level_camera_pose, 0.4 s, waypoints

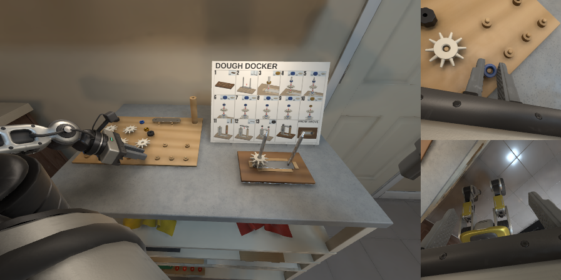R 259 124 74, 0 100 0, 82 0 -57, 110. L -236 382 382, 58 71 40, 57 0 -82, 20. Base. Head 35 40. Camera 413, 0 64 77, 100 0 0
R565531268500600500582500443110 L441595346558571540557500418020 B500500500 E500500

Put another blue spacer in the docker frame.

L448586346558571540557500418012 B500500499
